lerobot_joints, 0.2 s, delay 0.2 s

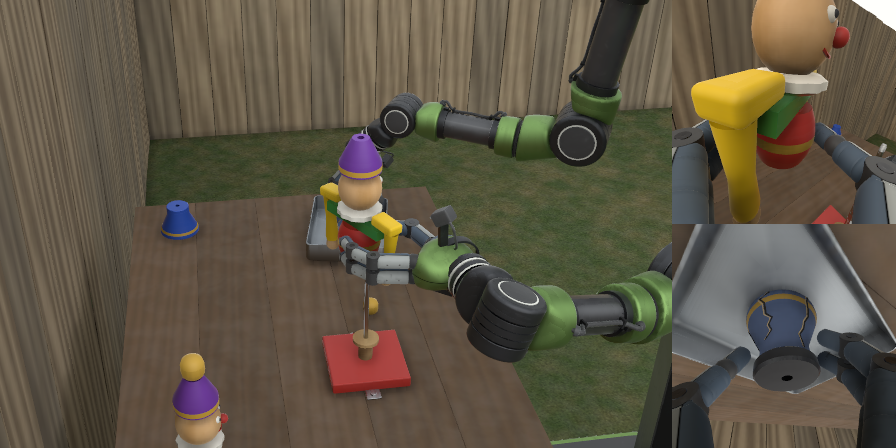R joints 31 0 92 2 -49 -150, 514 -420 57, 28 25 -93, -59 80 4, 62, tips 0 -40 146, 12 38 146, -12 39 147. L joints 21 6 102 93 -99 19, 601 178 371, 78 -62 0, -62 -78 0, 47, tips 0 33 145, 12 -32 146, -12 -32 146. Torso joints 666. Base. Camera 788 1139 991, -13 -84 -52, -99 15 0
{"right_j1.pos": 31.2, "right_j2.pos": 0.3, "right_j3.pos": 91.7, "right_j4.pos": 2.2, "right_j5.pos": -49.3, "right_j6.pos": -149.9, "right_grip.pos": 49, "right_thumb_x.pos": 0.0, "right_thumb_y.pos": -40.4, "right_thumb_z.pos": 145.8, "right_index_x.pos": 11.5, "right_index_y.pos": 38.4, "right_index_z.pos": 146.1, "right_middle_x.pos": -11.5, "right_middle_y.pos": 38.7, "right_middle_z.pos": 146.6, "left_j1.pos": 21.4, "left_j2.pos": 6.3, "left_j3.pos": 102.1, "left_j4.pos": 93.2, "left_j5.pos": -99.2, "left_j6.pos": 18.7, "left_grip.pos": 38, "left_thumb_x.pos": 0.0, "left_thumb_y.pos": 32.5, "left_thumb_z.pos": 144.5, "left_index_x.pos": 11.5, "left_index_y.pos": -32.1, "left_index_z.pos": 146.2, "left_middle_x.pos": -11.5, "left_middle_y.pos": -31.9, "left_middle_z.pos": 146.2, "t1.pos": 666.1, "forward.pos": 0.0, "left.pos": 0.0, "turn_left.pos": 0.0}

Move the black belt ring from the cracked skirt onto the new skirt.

{"right_j1.pos": 27.5, "right_j2.pos": 0.8, "right_j3.pos": 94.5, "right_j4.pos": -6.6, "right_j5.pos": -53.8, "right_j6.pos": -146.6, "right_grip.pos": 37, "right_thumb_x.pos": 0.0, "right_thumb_y.pos": -29.4, "right_thumb_z.pos": 145.8, "right_index_x.pos": 11.5, "right_index_y.pos": 28.4, "right_index_z.pos": 147.1, "right_middle_x.pos": -11.5, "right_middle_y.pos": 27.7, "right_middle_z.pos": 146.6, "left_j1.pos": 21.4, "left_j2.pos": 6.3, "left_j3.pos": 102.1, "left_j4.pos": 93.2, "left_j5.pos": -99.2, "left_j6.pos": 18.7, "left_grip.pos": 26, "left_thumb_x.pos": 0.0, "left_thumb_y.pos": 12.9, "left_thumb_z.pos": 139.5, "left_index_x.pos": 11.5, "left_index_y.pos": -15.2, "left_index_z.pos": 142.2, "left_middle_x.pos": -11.5, "left_middle_y.pos": -15.9, "left_middle_z.pos": 142.3, "t1.pos": 666.2, "forward.pos": 0.0, "left.pos": 0.1, "turn_left.pos": 0.0}
